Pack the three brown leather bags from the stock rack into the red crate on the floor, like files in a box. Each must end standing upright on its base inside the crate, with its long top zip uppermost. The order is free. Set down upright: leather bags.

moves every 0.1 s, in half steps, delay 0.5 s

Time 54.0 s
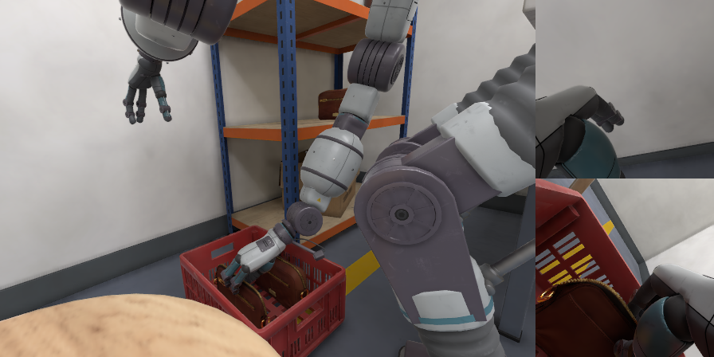C515 R474611396450585516429470436009t520543652i529572653m507573652e570474429 L410499448500600500587500451119t521514652i530370654m506370654e478462331

Rt502494500i499508500m500506500
Rt502488501i499514501m500512502
Rt503483501i499519501m499516502
Rt503481500i500516500m499518501
Rt503480499i500511500m499519500
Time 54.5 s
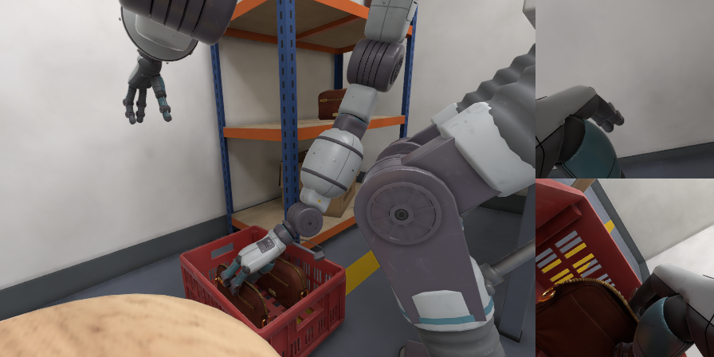C515 R474612396450585516429470436017t519539652i531576653m507577652e570474428 L410499448500600500587500451119t521514652i530370654m506370654e478462331

R500502500t501490500i500504500m499509500
Rt499500500m500499500
R500500500t498506501
hold
R502496501
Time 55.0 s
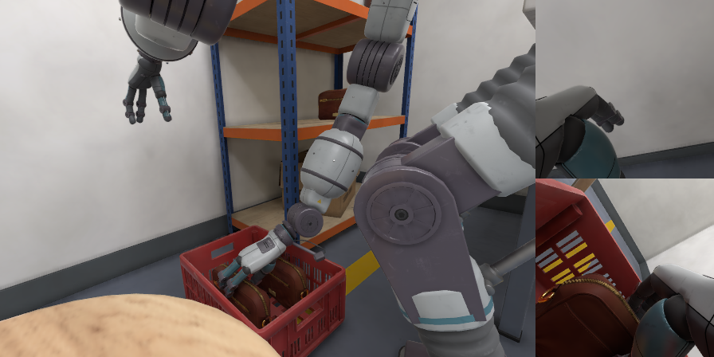C515 R474613396450585516429470436064t523515653i530598654m506601654e570474428 L410499448500600500587500451119t521514652i530370654m506370654e478462331

R502474501m500499500
R502446501e561490545
R504414501502498501500
R506390499506492506500
R507382483517484514500
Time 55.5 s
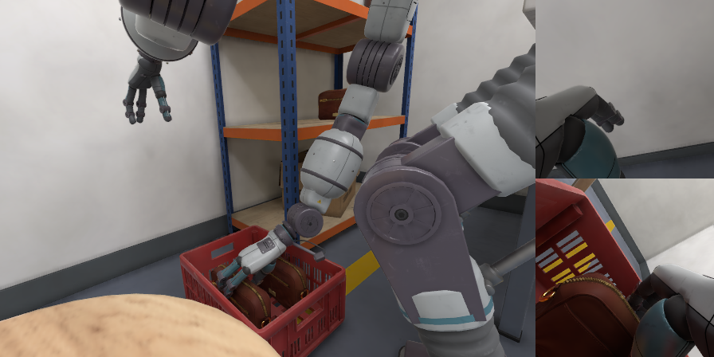C515 R474612396450585516429470436063t521516653i530599654m506600654e570474428 L410499449500600500587500451119t521514652i530370654m506370654e478462331

R508390467530478517500e617500482
R506408466534480510500
R504424483532488499500
R506440516517494482500
R520454546502500468500
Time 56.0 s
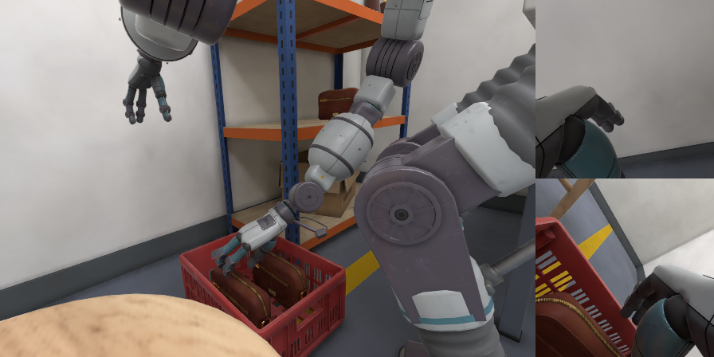C515 R475590395447583518433472431062t521517653i530599654m506599654e593470440 L410499448500600500587500451119t521514652i530370654m506370654e478462331

R538462566488506461500e538494486
R564470566478512457500e535482523
R588476570471512460500
R605482569468510465500
R618488568467508474500
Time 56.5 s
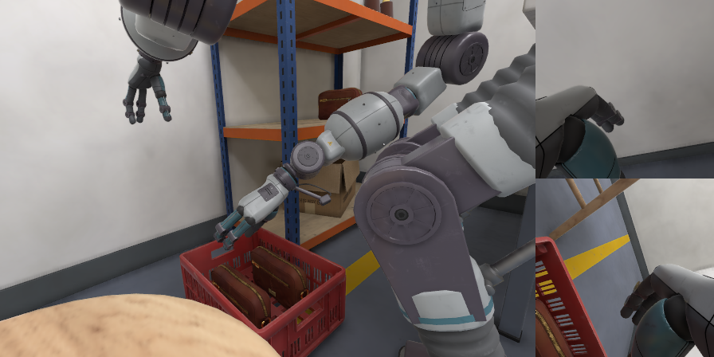C515 R478571395450583527441490420062t521517653i530599654m506599654e617473421 L410499448500600500587500451119t521514652i530370654m506370654e478462331

R619490566470504480500
R621492567473502487500
R617488572478500493500
R616482579485502497500
R612478581488502500500
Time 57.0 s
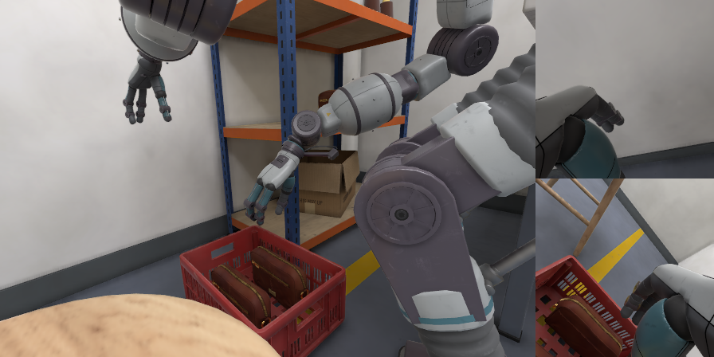C515 R502565412481598508432492427062t521517653i530599654m506599654e629464435 L410499448500600500587500451119t521514652i530370654m506370654e478462331

R609472581492502502500
R608470583495502504500
R606466582499504504500e568432509
R606464582501504503500e565432502
R604460583502504504500e563432498
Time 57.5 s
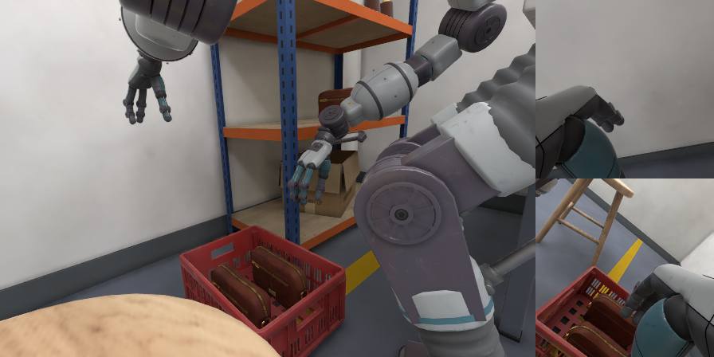C515 R530561428486599492431484429062t521517653i530599654m506599654e643449448 L410499449500600500587500451119t521514652i530370654m506370654e478462331

R601456586504504505500e558434495
R598454584507504504500e556436491
R596450587508506505500
R593448588510506507500
R589446590510506507500
